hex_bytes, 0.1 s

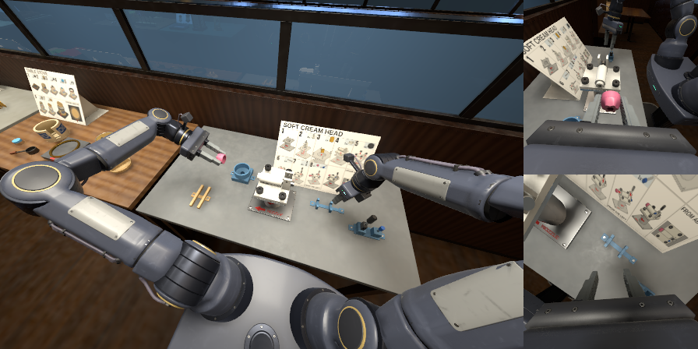R 295 563 325, -8 98 16, 90 1 44, 46. L -151 461 431, 83 50 -24, -28 0 -96, 34. Base. Camera 742, 0 79 61, 100 0 0

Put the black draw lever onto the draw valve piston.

7309017E07C37979C7955800800800800800800CA1800800800
